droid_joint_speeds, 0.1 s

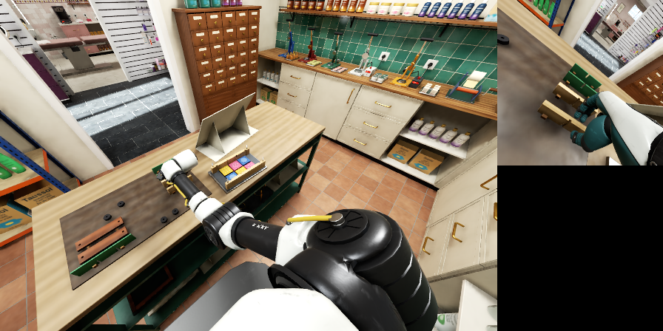R joints 41 -8 53 -7 -57 2, 662 -143 51, 0 1 -100, 100 6 0, 23, tips 14 28 124, 23 66 125, 6 66 125, -10 40 66, -22 39 59. Torso joints 429. Base. Head -40 46. Camera 56 -54 693, 53 -45 -72, -64 -77 0

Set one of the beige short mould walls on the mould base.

[0.00, 0.02, -0.01, 0.02, 0.01, -0.01, 0.76, 0.000, 0.000, 0.000, 0.000, 0.000, 0.000, 0.000, 0.000, 0.000, 0.000, 0.000, 0.000, 0.000, 0.000, 0.000, 0.000, 0.000, 0.000, 0.00, 0.00, 0.00]
